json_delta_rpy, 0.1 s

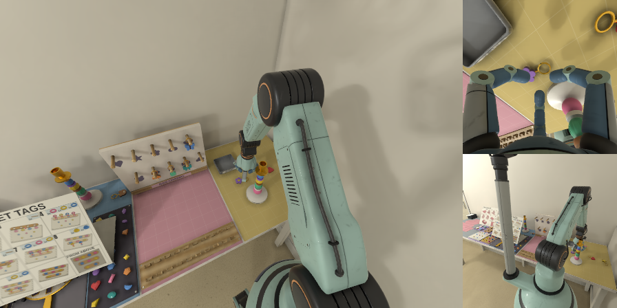R 488 -107 849, 4 0 -100, -90 -43 -3, 34, tips 0 -25 132, 22 12 133, -22 12 133. Base. Head -25 47. Camera 42 176 1562, 62 -29 -73, -42 -91 0

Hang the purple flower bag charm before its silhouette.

{"arm": {"position": {"x": -2.3, "y": -1.5, "z": 0.5}, "rotation": {"roll": -0.1, "pitch": 1.0, "yaw": -2.0}}}
